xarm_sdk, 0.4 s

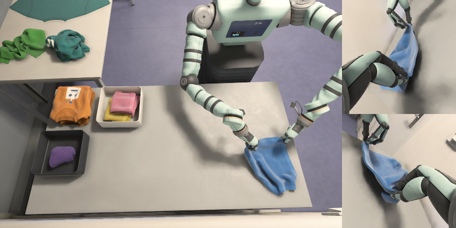R 657 -32 840, 13 14 -98, 68 70 19, 0, tips 12 31 105, 16 43 106, 4 43 105. L 622 142 821, 11 -10 -99, -74 66 -14, 0, tips 13 -32 105, 20 -42 105, 3 -44 105. Base. Camera 923 -379 1797, -42 -1 -91, 3 100 -3
right.set_servo_cartesian([656.9, -31.8, 840.0, 168.8, 0.0, 135.8])
right.set_gripper_position(0)
right.move_thumb(12.1, 30.5, 105.4)
right.move_index(16.4, 43.1, 105.7)
right.move_middle(4.0, 42.8, 104.6)
left.set_servo_cartesian([621.7, 141.7, 821.1, -171.7, -0.1, -132.0])
left.set_gripper_position(0)
left.move_thumb(13.2, -32.4, 105.1)
left.move_index(20.0, -42.1, 105.3)
left.move_middle(2.7, -44.4, 105.2)
base.move(0.0, 0.0, 0.0)

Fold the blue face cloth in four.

right.set_servo_cartesian([638.4, -49.4, 860.4, 167.9, -0.2, 132.5])
right.move_thumb(14.2, 51.6, 96.9)
right.move_index(16.4, 29.4, 99.9)
right.move_middle(4.1, 38.2, 102.1)
left.set_servo_cartesian([606.5, 126.6, 832.1, -170.3, -0.1, -130.3])
left.move_thumb(14.4, -51.6, 97.2)
left.move_index(16.9, -31.7, 100.7)
left.move_middle(3.5, -38.7, 102.5)
base.move(0.0, -0.1, 0.0)
